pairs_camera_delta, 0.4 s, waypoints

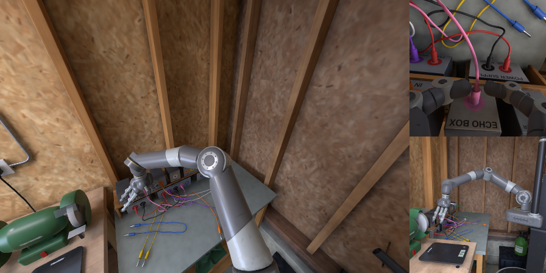R -349 341 807, -11 80 59, -80 29 -53, 16, tips 0 -21 158, 30 122 159, 0 19 160, -30 121 161. Base. Camera 846, 0 -87 -49

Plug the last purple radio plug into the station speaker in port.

position x=+8 y=-5 z=-17 rotation rx=+0.0 ry=+0.4 rz=+0.2 grip=+1 thumb thumb_x=+0 thumb_y=+0 thumb_z=+0 index index_x=+0 index_y=+3 index_z=-3 middle middle_x=+0 middle_y=+1 middle_z=+0 ring ring_x=+0 ring_y=+4 ring_z=-4 | base forward=+0 left=+0 turn_left=+0.0
